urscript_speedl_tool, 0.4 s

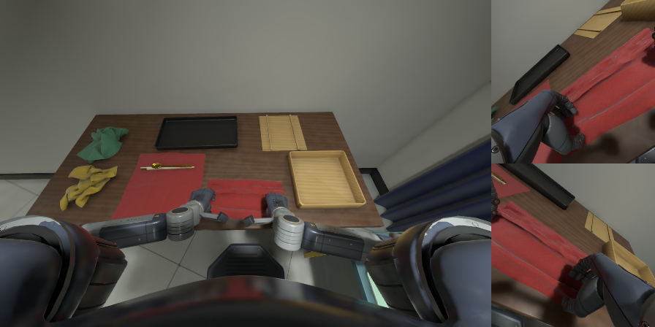R 90 645 196, -5 100 2, 5 -1 100, 42, tips 15 18 124, 21 74 125, 4 76 125, -13 75 122, -27 77 109. L -140 645 214, 3 100 1, -5 1 -100, 41, tips 15 -19 124, 21 -74 125, 4 -75 125, -12 -74 122, -28 -77 110. Base. Head 0 57. Camera 672, 0 84 54, 100 0 0

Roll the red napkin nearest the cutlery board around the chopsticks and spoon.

speedl(in_tool([-0.001, -0.001, 0.001, 0.00, 0.00, 0.00]), a=5) # right
rq_move(161) # right
set_thumb([0.000, 0.005, 0.000]) # right
set_index([0.000, -0.004, 0.000]) # right
set_middle([0.000, -0.004, 0.000]) # right
set_ring([0.000, 0.000, 0.000]) # right
set_little([0.000, 0.000, 0.000]) # right
speedl(in_tool([0.000, 0.000, 0.000, 0.00, 0.00, 0.00]), a=5) # left
rq_move(161) # left
set_thumb([0.000, -0.006, 0.000]) # left
set_index([0.000, 0.007, 0.000]) # left
set_middle([0.000, 0.000, 0.000]) # left
set_ring([0.000, 0.000, 0.000]) # left
set_little([0.000, 0.003, 0.000]) # left
set_base([0.000, 0.000, 0.000])
set_head([0.00, 0.00])
